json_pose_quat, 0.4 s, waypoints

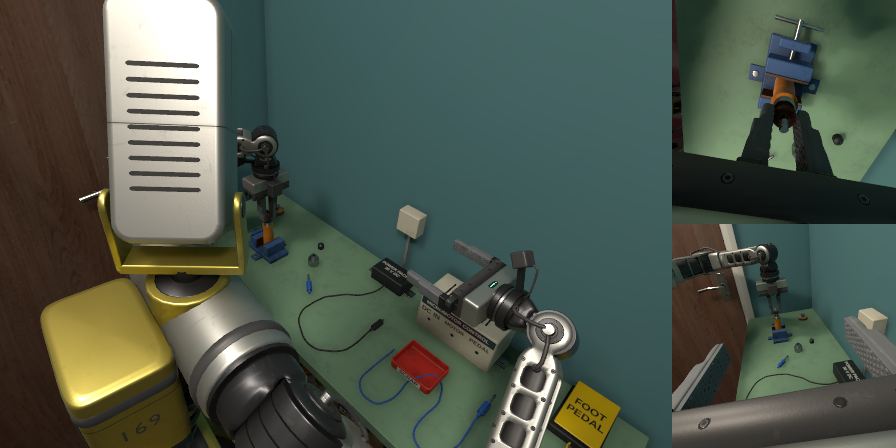R 429 -104 299, 0 100 -7, 99 0 10, 110. L 379 397 127, 0 -1 -100, 99 12 0, 20. Base. Camera -71 -407 766, 53 61 -59, 79 -62 6
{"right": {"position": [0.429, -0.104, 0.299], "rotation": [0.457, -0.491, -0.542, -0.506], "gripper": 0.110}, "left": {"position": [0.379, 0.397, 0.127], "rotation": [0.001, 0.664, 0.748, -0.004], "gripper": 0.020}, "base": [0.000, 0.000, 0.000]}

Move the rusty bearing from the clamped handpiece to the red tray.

{"left": {"position": [0.380, 0.398, 0.133], "rotation": [-0.001, 0.932, 0.362, 0.001], "gripper": 0.011}}
